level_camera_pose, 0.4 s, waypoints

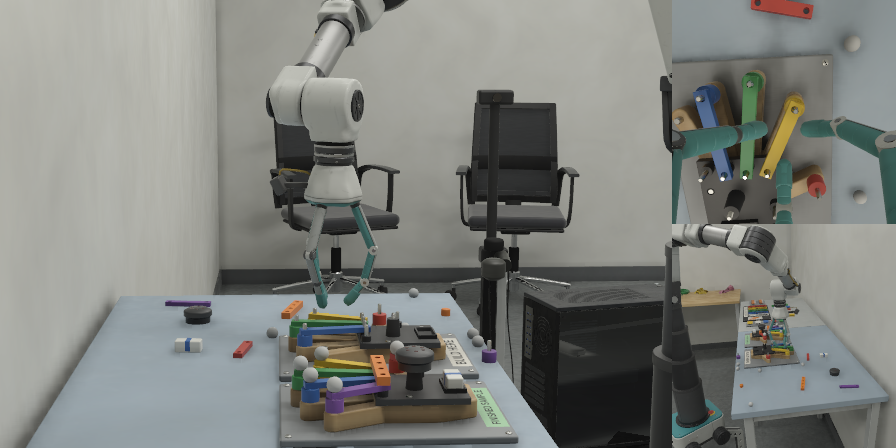R -6 372 1597, -2 100 1, 50 0 87, 36, tips 0 -24 199, 21 12 200, -21 12 200. Base. Camera 458, 0 16 99, 100 0 0
R499593649498600501550500587036t500500500i500500500m500500500 B500500500

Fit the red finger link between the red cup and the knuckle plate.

R484592649499600501587500549036
